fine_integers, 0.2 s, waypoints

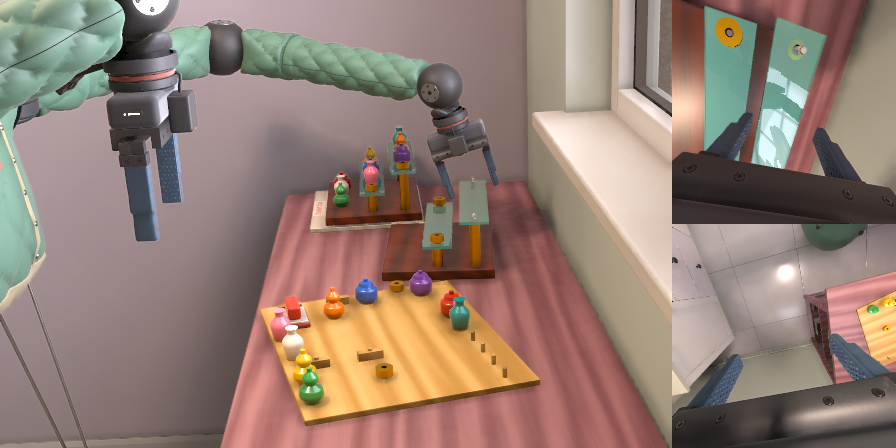R 524 -525 1180, 0 0 -100, 0 100 0, 110. L 909 454 894, 27 -2 -96, 96 -7 27, 78. Base. Camera 755 -1461 1463, -6 95 -31, 100 4 -7
52404,-52499,117967,6,-31389,-15,11000,90858,45388,89402,21419,19954,2736,7763,0,0,0

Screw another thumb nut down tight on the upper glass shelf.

52355,-52499,117991,5,-31393,-23,11000,90086,44455,92135,20556,21089,2549,7463,1,-1,2
